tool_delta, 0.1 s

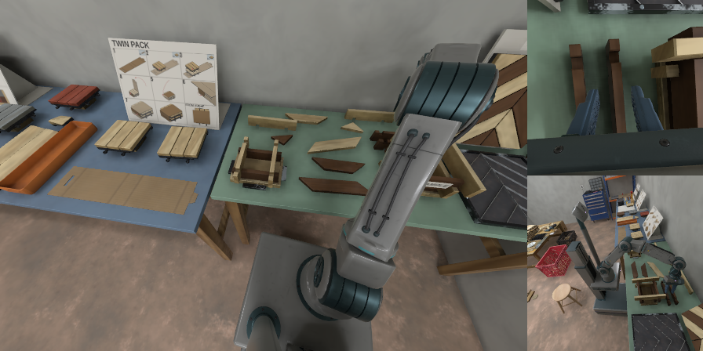R 554 438 480, 33 91 -24, -14 -20 -97, 36. Base. Camera 1320, 0 83 56, 100 0 0

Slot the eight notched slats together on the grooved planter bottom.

R498500505 B500500500
